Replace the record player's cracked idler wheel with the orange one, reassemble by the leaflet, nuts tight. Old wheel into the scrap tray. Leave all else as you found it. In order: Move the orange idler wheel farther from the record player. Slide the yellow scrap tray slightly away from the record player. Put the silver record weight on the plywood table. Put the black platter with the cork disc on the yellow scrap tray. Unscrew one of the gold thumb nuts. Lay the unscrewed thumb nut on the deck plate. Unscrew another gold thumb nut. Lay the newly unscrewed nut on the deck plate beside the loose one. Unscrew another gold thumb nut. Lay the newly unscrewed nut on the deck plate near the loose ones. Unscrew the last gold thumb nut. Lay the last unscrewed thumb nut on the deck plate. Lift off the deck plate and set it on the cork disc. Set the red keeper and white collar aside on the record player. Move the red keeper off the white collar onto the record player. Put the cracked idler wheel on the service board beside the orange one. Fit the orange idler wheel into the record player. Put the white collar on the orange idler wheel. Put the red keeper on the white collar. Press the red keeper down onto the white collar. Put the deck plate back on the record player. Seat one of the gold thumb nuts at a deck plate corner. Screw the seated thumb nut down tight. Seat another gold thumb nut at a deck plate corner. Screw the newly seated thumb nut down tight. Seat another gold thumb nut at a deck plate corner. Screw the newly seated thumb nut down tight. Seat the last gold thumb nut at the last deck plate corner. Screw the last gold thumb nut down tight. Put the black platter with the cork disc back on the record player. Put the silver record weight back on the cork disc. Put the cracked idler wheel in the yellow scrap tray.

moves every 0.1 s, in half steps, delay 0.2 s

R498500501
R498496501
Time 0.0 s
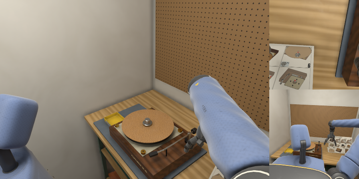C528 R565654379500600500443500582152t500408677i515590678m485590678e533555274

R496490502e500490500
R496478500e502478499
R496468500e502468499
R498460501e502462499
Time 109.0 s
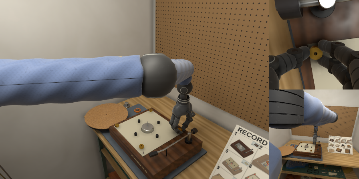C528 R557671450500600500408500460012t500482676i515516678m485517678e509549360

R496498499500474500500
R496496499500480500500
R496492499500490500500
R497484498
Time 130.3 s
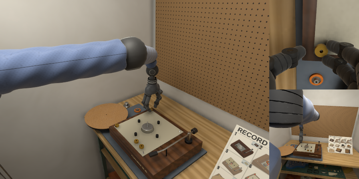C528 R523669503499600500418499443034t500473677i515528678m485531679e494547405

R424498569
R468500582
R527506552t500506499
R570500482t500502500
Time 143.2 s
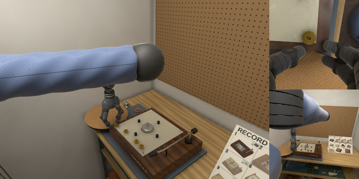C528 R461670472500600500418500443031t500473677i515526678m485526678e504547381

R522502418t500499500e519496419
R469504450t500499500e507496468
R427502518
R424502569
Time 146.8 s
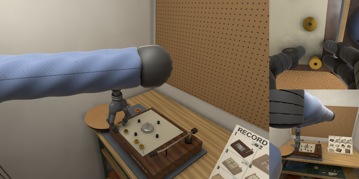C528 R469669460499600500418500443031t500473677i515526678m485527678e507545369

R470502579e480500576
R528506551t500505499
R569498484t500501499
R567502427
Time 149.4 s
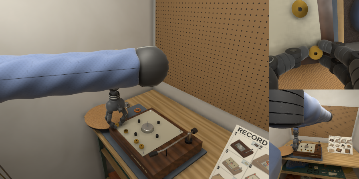C528 R466671467499600500408499460017t500479676i515517678m485520678e506548374

Rt500507498i500496498m500493498
Rt500508497i500495498m500492497
hold
Rt500509496i500494498m500491497
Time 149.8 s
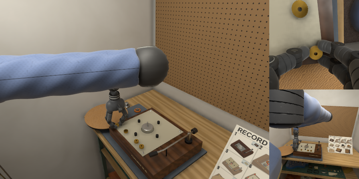C528 R466671467499600500408499460013t500481676i515516677m485518678e506548374

Rt500510496
R496500499
R496500499499494497500m500490497
R496500499499484497500
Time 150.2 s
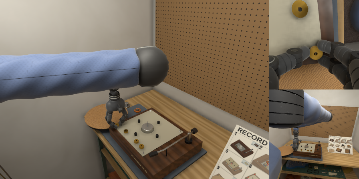C528 R466671467499600500408499460013t500481676i515515677m485518678e506548374

R496500499500476500500t500512496i500494498m500489497
R497500501500474500500
R497498501500478500500t500509497i500496499m500493498
R496496499500486500500m500493497
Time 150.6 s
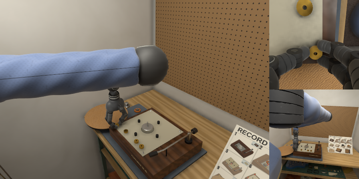C528 R466671467500600500414500449012t500482676i515515677m485516678e506547375

R497490498
R497484498t500510496i500494498m500492497
R497478501500502500500t500512495i500493497m500491496
R497476501t500512495i500493497m500490496
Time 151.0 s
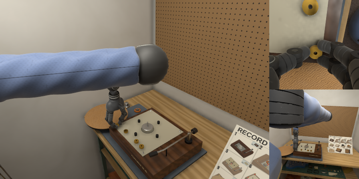C528 R466670467500600500419500441012t500481676i515515678m485517678e506546375

R499480497500502500500t500502499i500498499m500496498
R505480496t500501501i500497500m500496500
R516488491t500491504i500506503m500506503
R514496490t500497504i500501503m500502503
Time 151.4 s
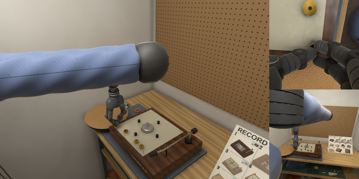C528 R466665466500600500418500442000t500492672i515509675m485508675e506544374

Rt500499503i500500502m500500502
Ri500497501
R497500501t500498500i500502500m500502500
Rt500488500i500512500m500512500
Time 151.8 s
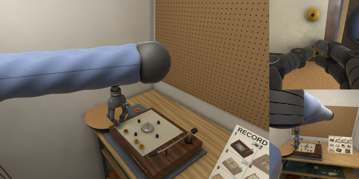C528 R469664465500600500418500442000t500488676i515510678m485510678e507543371

Rt500484500i500516500m500516500
hold
hold
hold
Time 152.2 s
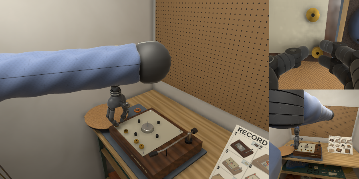C528 R469664465500600500418500442022t500477677i515521678m485521678e507543371

hold
R488498504
R479498510
R479498510
hold
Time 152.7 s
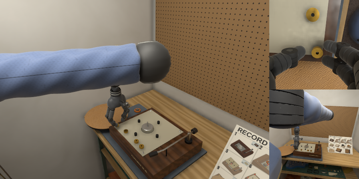C528 R468664465500600500418500443030t500473677i515526678m485526678e507543372

hold
hold
hold
R497512501
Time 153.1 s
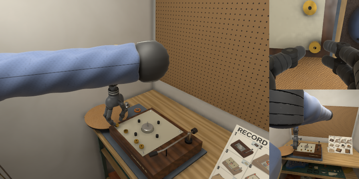C528 R466664467500600500418500442030t500473677i515526678m485526678e506544374

R497524501
R498528499
R497522501
R496514499
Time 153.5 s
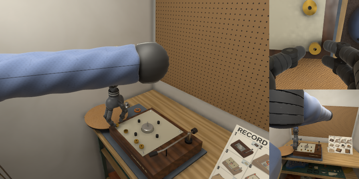C528 R466667467500600500418500443030t500473677i515526678m485526678e506545374

hold
hold
hold
hold
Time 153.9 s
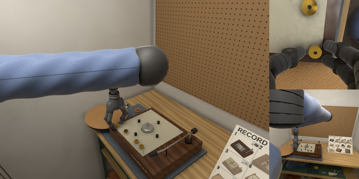C528 R466670467500600500418500442030t500473677i515526678m485526678e506547374

R496500495
R497498469
R492496451
R462496496e498498511
R439500558e480502579
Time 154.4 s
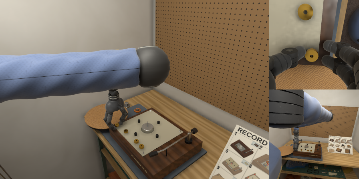C528 R466670462500600500418500443030t500473677i515526678m485526678e507547372

R473502583e479500580
R528510555t500503500
R568500486t500501500
R567498422
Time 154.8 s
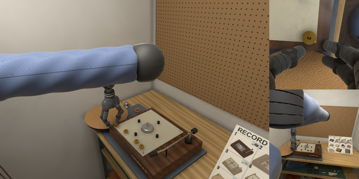C528 R461669472500600500418500443031t500472676i515526678m485526678e504547381

R523500416i500493498
R468504451i500497499
R428502521i500499500m500498500e489502548
R426500570e477498594
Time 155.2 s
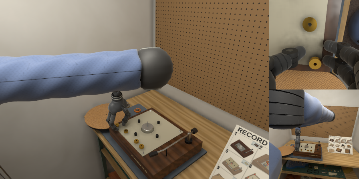C528 R469669460499600500418500443031t500473676i515526678m485527678e507546368

R469500581e478504582
R528508551e490506537
R570500482e512498457
R569498423e524494408
